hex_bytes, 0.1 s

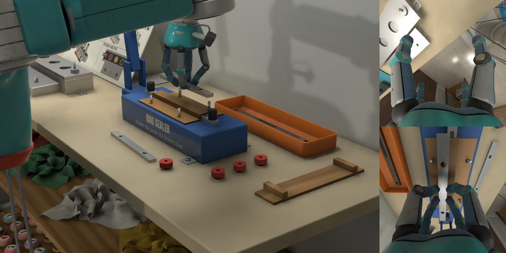R -18 379 1270, -1 100 0, -98 -1 18, 20, tips 0 -17 123, 17 0 122, 0 17 123, -17 0 122. L -423 305 1494, 0 100 0, 63 0 -78, 126, tips 0 73 123, 73 0 123, 0 -73 123, -73 0 123. Camera 495, -1 35 94, 100 2 0

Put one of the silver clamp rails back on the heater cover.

7D47D283C800800800F4F800800800800800800800800800800800800800800800800800800000800800800800800800800800800800800800
